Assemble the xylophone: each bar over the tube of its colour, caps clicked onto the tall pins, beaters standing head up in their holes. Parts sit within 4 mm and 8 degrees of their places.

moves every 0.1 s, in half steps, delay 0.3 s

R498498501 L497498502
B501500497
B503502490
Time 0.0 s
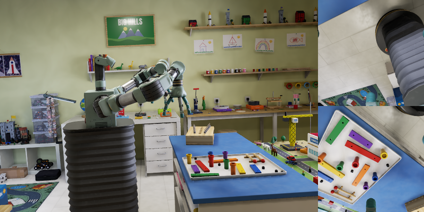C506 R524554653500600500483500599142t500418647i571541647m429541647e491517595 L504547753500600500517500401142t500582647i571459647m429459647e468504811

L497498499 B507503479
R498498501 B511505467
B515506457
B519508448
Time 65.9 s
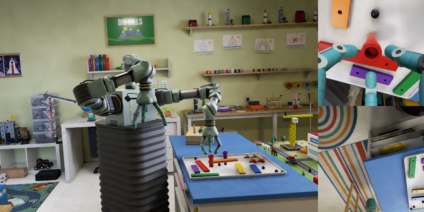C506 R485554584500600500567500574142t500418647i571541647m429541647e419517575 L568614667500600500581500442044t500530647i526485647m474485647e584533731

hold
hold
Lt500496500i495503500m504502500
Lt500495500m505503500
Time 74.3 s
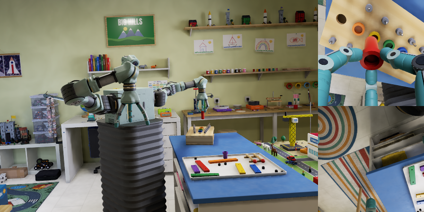C506 R465554596500600500577500564142t500418647i571541647m429541647e399518594 L583580864499600499575500434028t500523646i518489647m481490647e519531840

L498592543e527564494
L497576521
L497546507
L496520501
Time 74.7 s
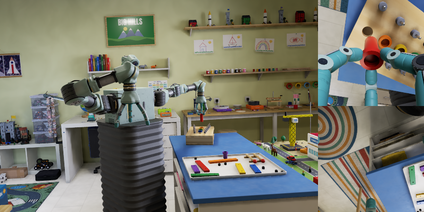C506 R465554596500600500577500564142t500418647i571541647m429541647e399518594 L583594879500600499575500434027t500523646i518489646m481490646e527538837

hold
hold
hold
hold
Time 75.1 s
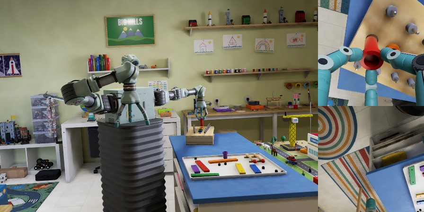C506 R465554596500600500577500564142t500418647i571541647m429541647e398517594 L583599879500600500575500434027t500523646i518489646m481490646e527542837

hold
hold
L496496498
hold
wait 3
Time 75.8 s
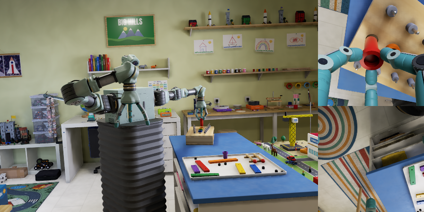C506 R465554596500600500577500564142t500418647i571541647m429541647e398517594 L583599879500600500575500434027t500523646i518489646m481490646e527542837

L497500499497500499500
L498506501
L498518501
L498530501499500498500
L497542499
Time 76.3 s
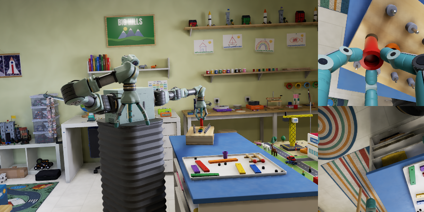C506 R465554596500600500577500564142t500418647i571541647m429541647e398517594 L583599879500600499576500434027t500523646i518489646m481490646e527542837

L497550499
L497550499
L497546499
L497538499
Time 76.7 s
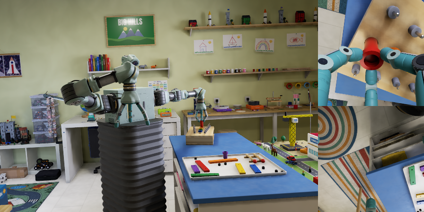C506 R465554596500600500577500564142t500418647i571541647m429541647e398517594 L583606879500600499576499434027t500523646i518489646m481490646e527546837

L497528499
L497516499
hold
hold
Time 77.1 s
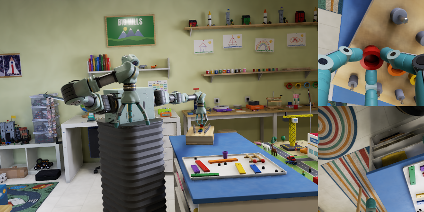C506 R465554596500600500577500564142t500418647i571541647m429541647e398517594 L583613879500600499576499434027t500523646i518489646m481490646e528550836

hold
Lt500493498i493505497m505504498
Lt500498499i498502499m502501499
Lt500501500i501500500m499500500
Lt500502500i502499500m498499500
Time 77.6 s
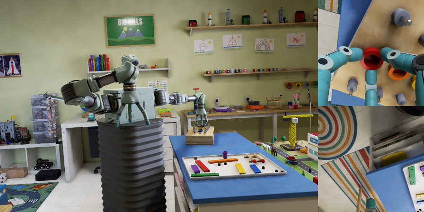C506 R465554596500600500577500564142t500418647i571541647m429541647e398517594 L583614879500600499576499434028t500523646i518489646m481490646e528551836

Lt500503500i503499500m497498500
Lt500504500i504498500m496498500
Lt500504500i505497500m496497500
Lm497498500
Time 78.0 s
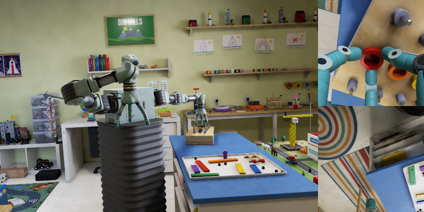C506 R465554596500600500577500564142t500418647i571541647m429541647e398517594 L583614879500600499576499434032t500525647i520488647m479489646e528551836

Lt500501500m498498500
hold
L498494501
L497476499
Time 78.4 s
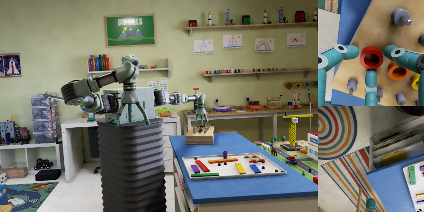C506 R465554596500600500577500564142t500418647i571541647m429541647e398517594 L583614879500600499576499434042t500529647i525486647m475486647e528551836

L498452497t500501500i501499500m499499500
L498424472e474468515
L501410444e457460519
L505424407e446476520
L506450380e448492516
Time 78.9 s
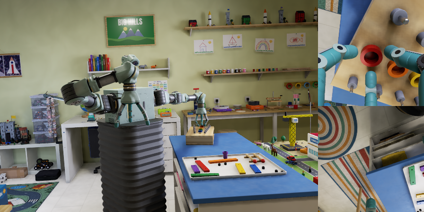C506 R465554596500600500577500564142t500418647i571541647m429541647e398517594 L583610879500600499576499434043t500529647i526485647m475485647e526547837

L509480363
L510496358
L509504356
L509508356e501530497
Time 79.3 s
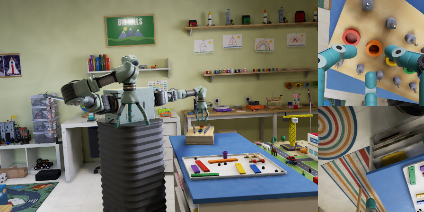C506 R465554596500600500577500564142t500418647i571541647m429541647e398517594 L584599864500600499576499434044t500530647i526485647m474485647e517545840

L509508356e513532494
L509508356e525532490
L509506356e539530486
L509508356e546528483
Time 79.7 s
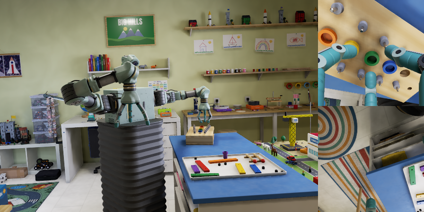C506 R465554596500600500577500564142t500418647i571541647m429541647e399517594 L586600840500600499576499435044t500530647i526485647m474485647e516549840

L509506356e558526478
L508508359500500500500e562524475
L507506357e572522468
L510508358
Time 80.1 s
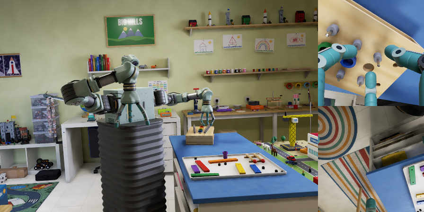C506 R465554596500600500577500564142t500418647i571541647m429541647e399518594 L588602816500600499576499434044t500530647i526485647m474485647e523554838

L509508356
L510508358
L507506357e594500443
L508506359500498500500e597494437
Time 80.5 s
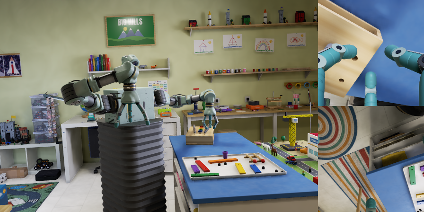C506 R465554596500600500577500564142t500418647i571541647m429541647e398517594 L590603792500600500576500435044t500530647i526485647m474485647e535557832

L510506358e602472429
L510504358e604438422
L508506359e603416416
L507508357
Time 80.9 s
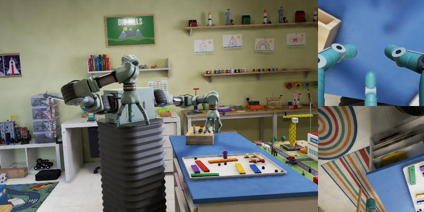C506 R465554596500600500577500564142t500418647i571541647m429541647e398517594 L592605765500600500576500435044t500530647i526485647m474485647e551556822

L506510356
L508508355
L509508356
L508510359
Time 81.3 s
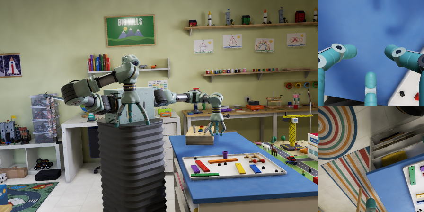C506 R465554596500600500577500564142t500418647i571541647m429541647e398517594 L593607744500600501576500435044t500530647i526485647m474485647e568542806

L508520362
L507528372
L504540403
L501544441
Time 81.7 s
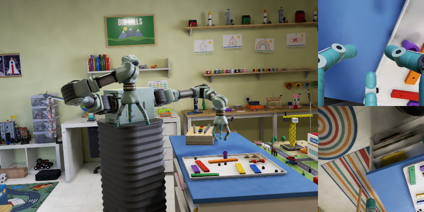C506 R465554596500600500577500564142t500418647i571541647m429541647e398517594 L595609720500600501576500435044t500530647i526485647m474485647e580533784

L499534477
L498518494
hold
hold
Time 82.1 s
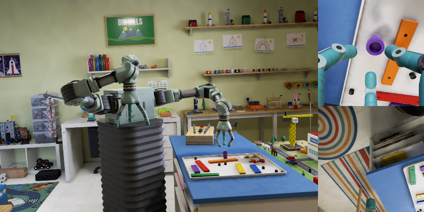C506 R465555595500600500577500564142t500418647i571541647m429541647e398517595 L596616704500600501576500435044t500530647i526485647m474485647e584534770

hold
hold
L500512500
L500526500
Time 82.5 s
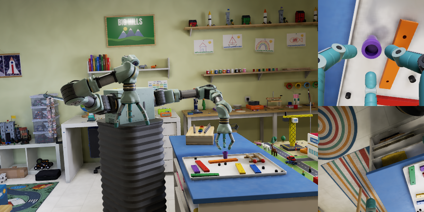C506 R465554596500600500577500564142t500418647i571541647m429541647e398517595 L596617704500600500576500435044t500530647i526485647m474485647e584535770

L498536501
L498532501e503508483
L498520501
hold
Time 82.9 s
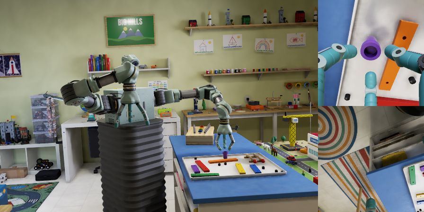C506 R465554596500600500577500564142t500418647i571541647m429541647e398517595 L596620704500600500576500435044t500530647i526485647m474485647e584536769

hold
Lt500496500i496502500m504502500
Lt500495500i496503500m504503500
Lt500495500i496503500m504503500
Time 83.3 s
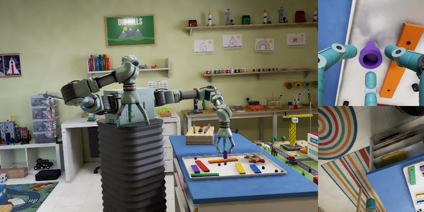C506 R465554596500600500577500564142t500418647i571541647m429541647e398518595 L596624704500600500576500435044t500530647i526485647m474485647e584537768

Lt500495500i496503500m504503500
Lt500495500i496503500m504503500
Lt500495500i496502500m504503500
Lt500499500i499500500m505503500
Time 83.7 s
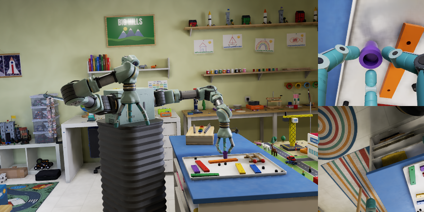C506 R465554596500600500577500564142t500418647i571541647m429541647e398518595 L596624704500600500576500435034t500524647i522488647m478488647e584537768

Lt500498499i497501499m502501499
Lt500495498i493504497m506503497
Lt500493497i492505496m507503496
hold
hold
